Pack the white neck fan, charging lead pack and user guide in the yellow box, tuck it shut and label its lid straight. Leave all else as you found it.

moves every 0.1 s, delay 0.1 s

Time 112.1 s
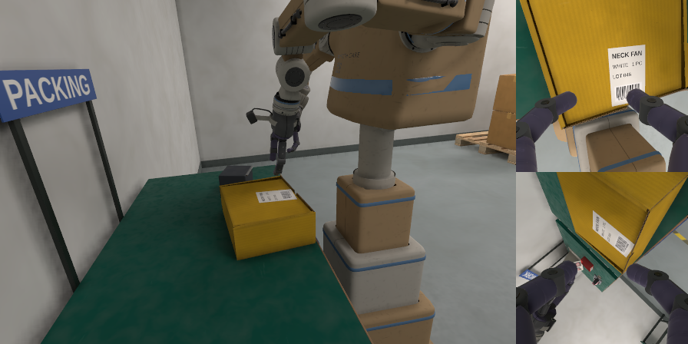C521 R517568495468552421572568515045t500469646i500531647e550508601 L508562427480594526490471595046t500531646i500469647e531479358

hold
hold
hold
hold
hold
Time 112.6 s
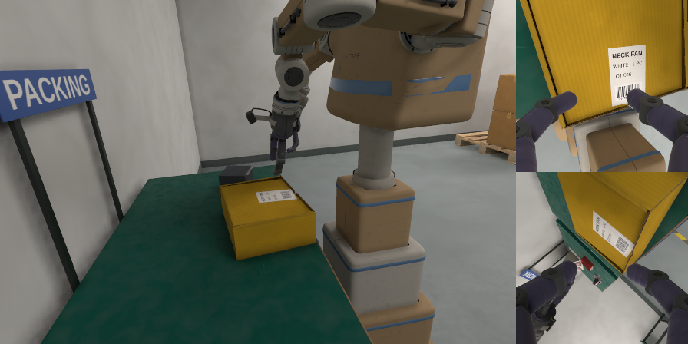C521 R517568495468552421572568515045t500469646i500531647e550508601 L508562427481595526490472595046t500531646i500469647e531479358

hold
hold
hold
hold
hold
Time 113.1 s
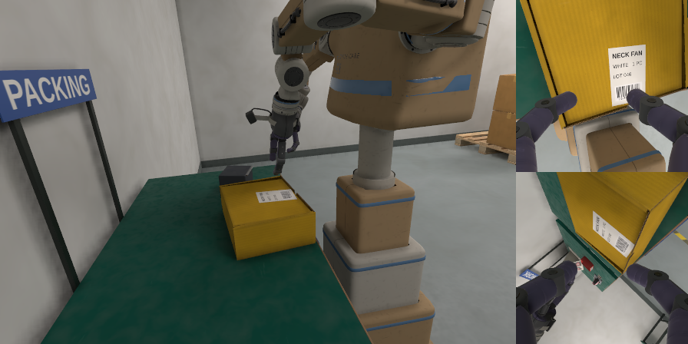C521 R517568495468552421572568515045t500469646i500531647e550509601 L508562427481595526490472595046t500531646i500469647e531479358

done
